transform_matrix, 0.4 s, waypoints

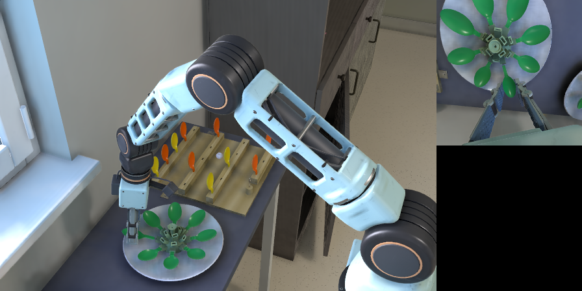R 594 -91 51, 13 5 -99, -41 91 0, 30. Base. Camera 81 586 968, 31 -72 -62, -92 -39 0
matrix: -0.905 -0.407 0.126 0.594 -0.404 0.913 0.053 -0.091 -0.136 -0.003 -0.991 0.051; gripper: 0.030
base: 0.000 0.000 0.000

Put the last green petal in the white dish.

matrix: -0.904 -0.407 0.127 0.586 -0.404 0.913 0.054 -0.095 -0.138 -0.003 -0.990 0.047; gripper: 0.029
